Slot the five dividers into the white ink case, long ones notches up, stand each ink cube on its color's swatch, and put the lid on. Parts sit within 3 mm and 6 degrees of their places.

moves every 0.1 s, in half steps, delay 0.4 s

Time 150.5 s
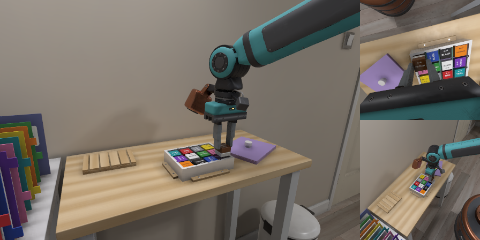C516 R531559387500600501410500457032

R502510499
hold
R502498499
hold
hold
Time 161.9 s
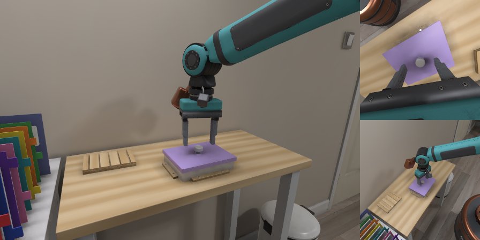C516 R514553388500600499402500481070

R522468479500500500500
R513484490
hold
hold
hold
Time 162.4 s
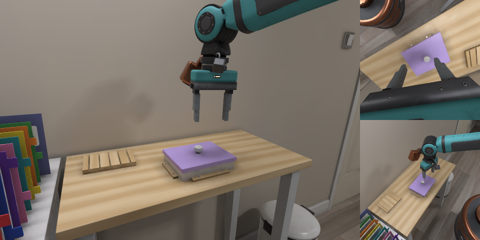C516 R521536382500600499402499481070

hold
hold
hold
hold
hold
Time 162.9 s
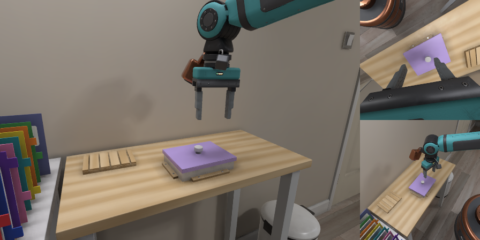C516 R521536381500600499402500481070

hold
hold
hold
hold
hold
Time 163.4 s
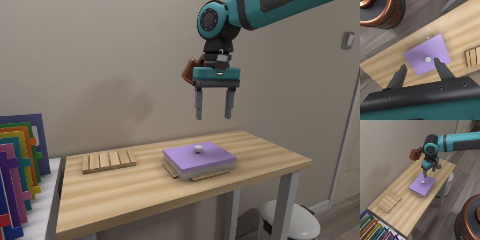C516 R521536381500600499402500481070

done
